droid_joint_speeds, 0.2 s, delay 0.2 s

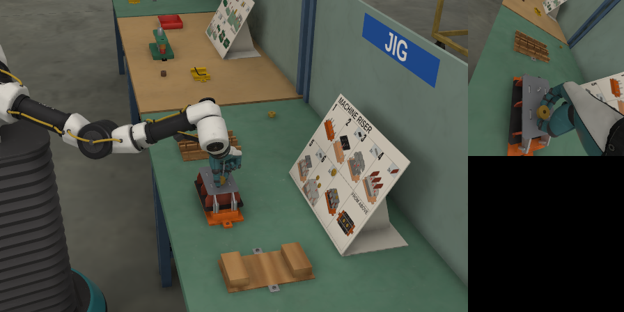R joints 64 40 47 56 -99 -66, 564 -510 101, 0 0 -100, 68 74 0, 26, tips 15 26 124, 24 67 125, 6 67 125, -10 40 66, -21 40 59. Torso joints 305. Base. Camera -2 -1754 960, 38 78 -50, 90 -43 1

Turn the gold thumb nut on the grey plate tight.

[-0.59, 0.12, 0.84, -0.24, 0.47, 1.39, 0.91, 0.000, 0.022, -0.001, -0.001, -0.011, 0.000, 0.000, -0.009, 0.000, 0.000, -0.005, -0.010, 0.000, 0.000, -0.010, 0.000, 0.000, 0.000, 0.00]
